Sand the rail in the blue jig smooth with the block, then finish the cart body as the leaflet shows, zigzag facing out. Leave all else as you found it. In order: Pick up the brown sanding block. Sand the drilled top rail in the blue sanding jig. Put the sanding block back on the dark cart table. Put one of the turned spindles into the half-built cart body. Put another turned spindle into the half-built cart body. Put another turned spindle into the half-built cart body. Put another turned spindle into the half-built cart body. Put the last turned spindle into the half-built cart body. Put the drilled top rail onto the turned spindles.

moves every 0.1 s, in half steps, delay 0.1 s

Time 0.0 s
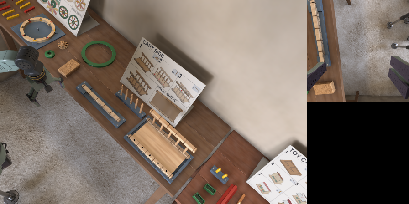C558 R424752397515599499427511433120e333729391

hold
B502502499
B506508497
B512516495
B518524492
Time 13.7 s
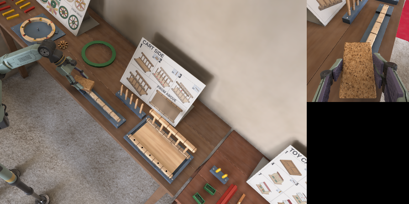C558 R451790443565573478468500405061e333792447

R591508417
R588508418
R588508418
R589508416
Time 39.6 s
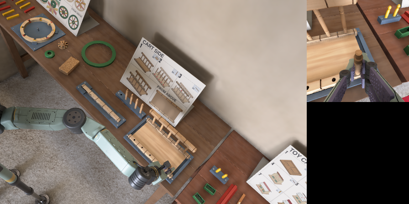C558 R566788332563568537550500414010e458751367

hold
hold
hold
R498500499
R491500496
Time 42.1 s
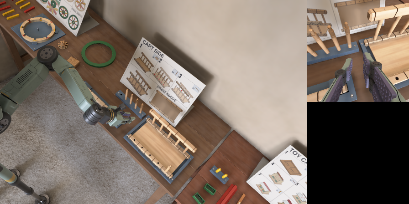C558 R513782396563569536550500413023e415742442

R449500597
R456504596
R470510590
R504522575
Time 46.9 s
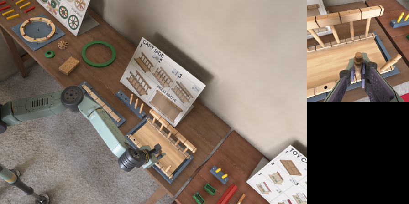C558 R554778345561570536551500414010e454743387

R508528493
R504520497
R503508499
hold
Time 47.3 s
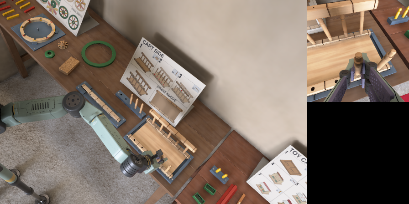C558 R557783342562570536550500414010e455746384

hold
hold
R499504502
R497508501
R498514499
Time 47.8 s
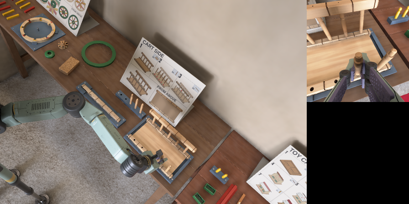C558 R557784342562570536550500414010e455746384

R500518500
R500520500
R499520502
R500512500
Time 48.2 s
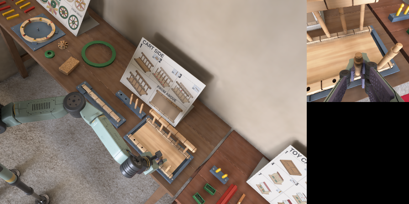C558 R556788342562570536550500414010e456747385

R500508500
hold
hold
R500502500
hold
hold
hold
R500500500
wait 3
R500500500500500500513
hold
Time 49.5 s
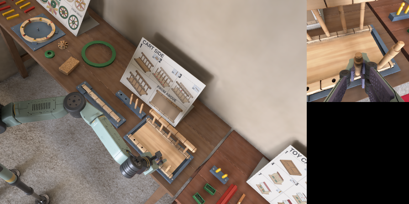C558 R556788342562570536550500414010e456748385

hold
hold
hold
hold
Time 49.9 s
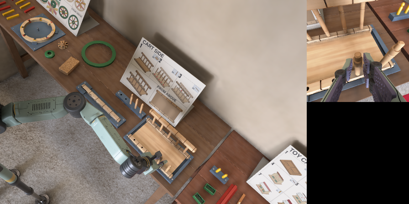C558 R556788342562570536550500414023e456748385

R498500499
R489500495
R479496488
R460486476
R442476477
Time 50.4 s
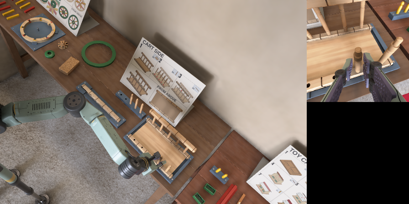C558 R554788341562570536550500414023e456747386

R431472505
R428476543
R431482573
R439490590
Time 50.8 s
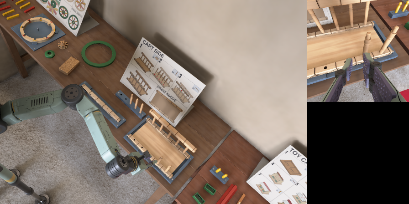C558 R541783342563569536550500413023e452743395

R447498601
R451500605
R453500606501498503500
R455500607
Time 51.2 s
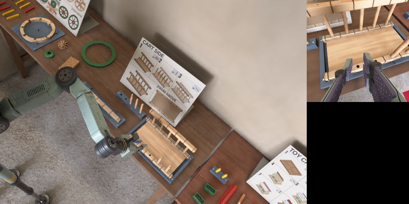C558 R530782361563569536550500413023e442740415

R455502607499498502500
R453502606
R453500606
R454500604
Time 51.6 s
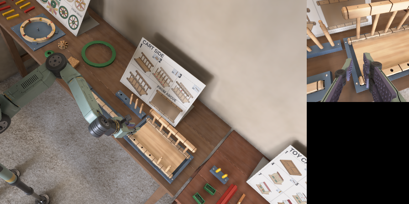C558 R520782382562570536551500414023e427740432

R456502601499500502500
R455504603
R462506602
R476508595
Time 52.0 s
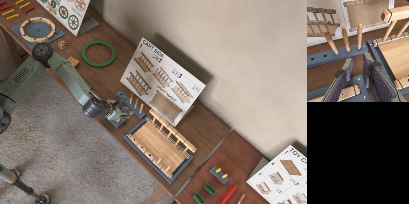C558 R511782404561570536550500414023e409742446

R507520577
R535530557
R543532536
R538524523
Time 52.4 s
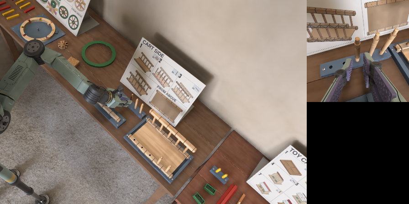C558 R511786420561571535551499414023e400747451

R529518514
R520512510
R510506507
R504502502500500500500
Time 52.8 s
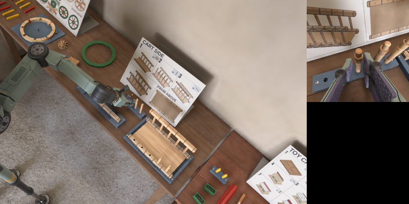C558 R517790424561571536551500414023e403749450

hold
hold
R500498500500500500477
hold
hold
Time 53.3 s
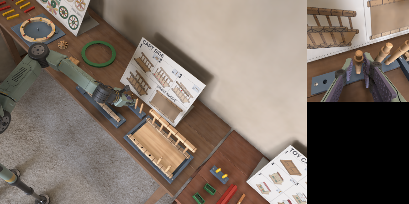C558 R518791424561571536551500414023e404750450

hold
hold
hold
hold
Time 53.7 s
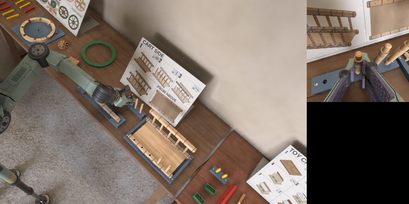C558 R518790424561571536551500414010e404749450

hold
R500498500
R500490500
R498476499
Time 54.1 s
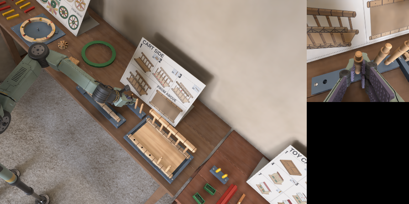C558 R518790424561571535551500414010e404749450

R491458496
R476452486
R451464468
R436482449
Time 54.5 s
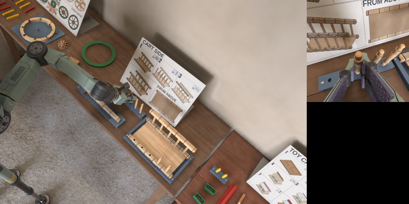C558 R516783423561571536551500414010e402746450

R455492427
R492494412
R528496405
R551496407
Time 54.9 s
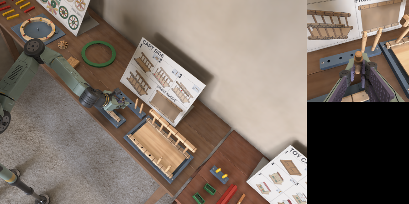C558 R507780409561570536551500414010e403742448

R562496408
R564496409
R563496411
R561496410
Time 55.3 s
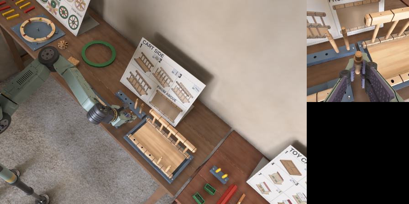C558 R519779390560571536551500414010e422739436

R561496410
R562494408
R563496411
R562496412
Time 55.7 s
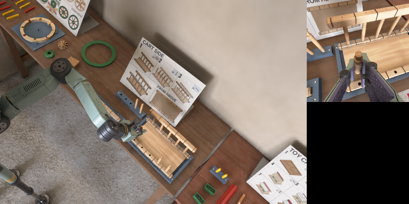C558 R531778372560571536551500414010e438739420

R554500424
R546506431
R532516451
R520526472
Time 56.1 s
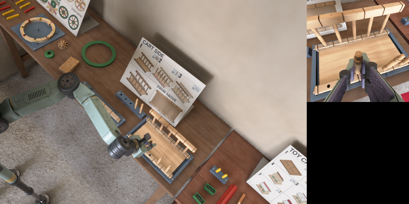C558 R543778355560571536551500414010e448740403

R511528486
R505524494500500500500
R503514499
hold
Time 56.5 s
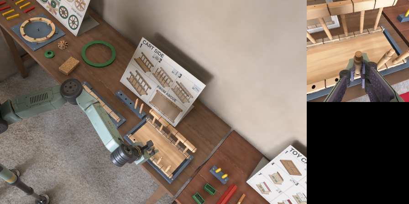C558 R546783351561571536551500414010e451743399

hold
hold
R497502501
R497504501
R497512501
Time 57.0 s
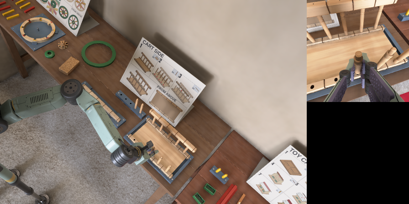C558 R546784351561571536551500414010e451744399

R500518500
R500520500
R500520500
R500512500
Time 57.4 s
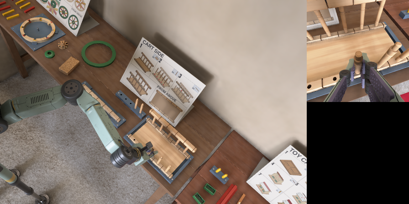C558 R546787351561571536551500414010e451745399

R500508500
R500508500
hold
hold
R500502500500500500500
hold
hold
hold
R500500500
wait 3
R500500500500500500513
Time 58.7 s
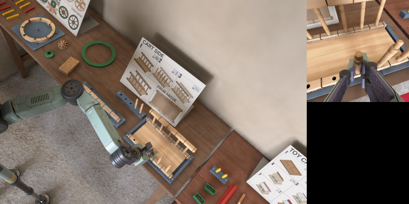C558 R545788351561570536551500414010e451745399

hold
hold
hold
hold
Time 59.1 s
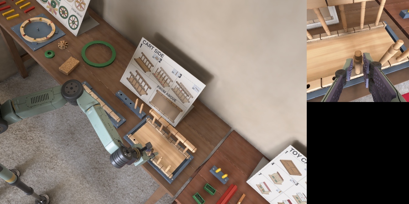C558 R545788351561570536551500414023e451745399

hold
R498500499
R491500496
R479496488
R458484477499500502500
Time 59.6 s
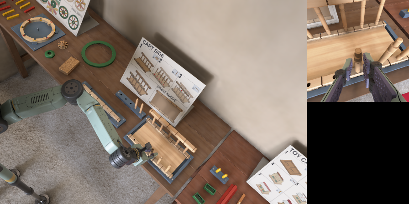C558 R544788350561570536551500414023e451745399

R440474478
R428472507
R427476545
R436484582
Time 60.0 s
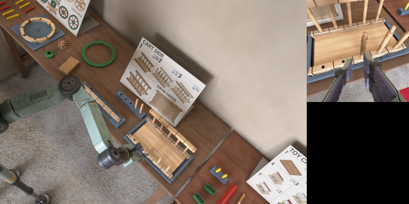C558 R532783349561571536551500414023e449742403

R448492599
R460498611
R470500612501500503500
R473502616
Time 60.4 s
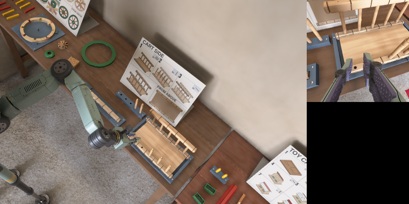C558 R522782369561571535551500414023e437740421

R472502613499500502500
R473502611
R474502614
R478504609
